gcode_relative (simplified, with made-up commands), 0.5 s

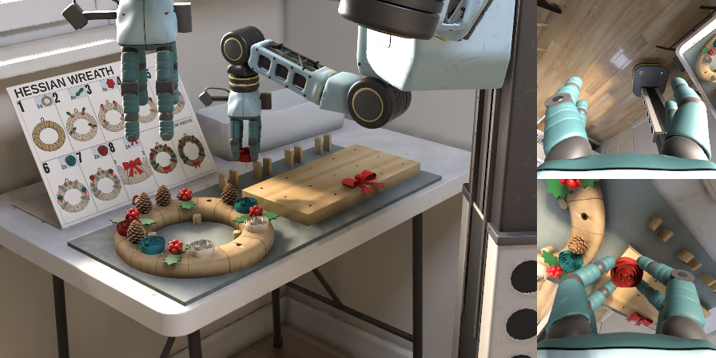R 307 -417 123, -1 -1 -100, -12 -99 1, 26, tips 20 -21 129, 19 21 130, -19 20 130, -19 -21 130. L 428 306 442, 0 0 -100, 0 -100 0, 112, tips 19 66 131, 19 -66 131, -19 -66 131, -19 66 131. Base. Camera 341 1297 754, -4 -93 -37, -100 5 -1

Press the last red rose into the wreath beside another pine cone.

T1 G91 G1 X50.3 Y44.7 Z-4.7 A0.0 B0.0 C0.0 S10.1
T1 M100 (thumb) 0.2 6.7 -3.4
T1 M100 (index) 0.0 -8.9 -7.5
T1 M100 (middle) 0.0 -8.5 -7.5
T1 M100 (ring) 0.0 8.2 -7.4
T2 G91 G1 X0.1 Y0.4 Z-0.1
